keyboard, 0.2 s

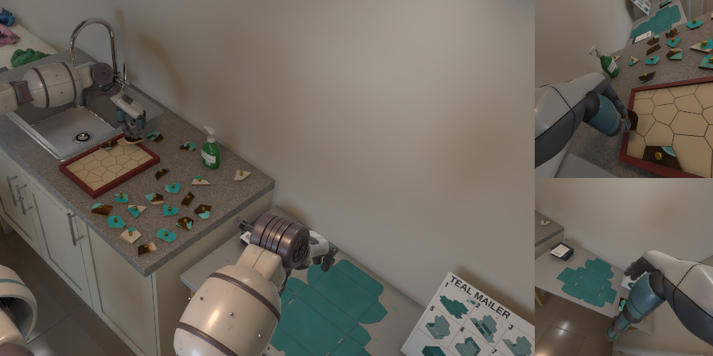R 159 931 728, 0 100 0, 71 0 70, 119, tips 21 -14 152, 30 130 154, 6 130 155. L -387 1292 1646, 0 100 0, -98 0 19, 0, tips 21 -44 153, 24 -72 155, 9 -55 86. Base. Camera 2286, 6 66 74, 100 -10 0

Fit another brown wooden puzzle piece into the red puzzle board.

L> a24 f6 w15 e8
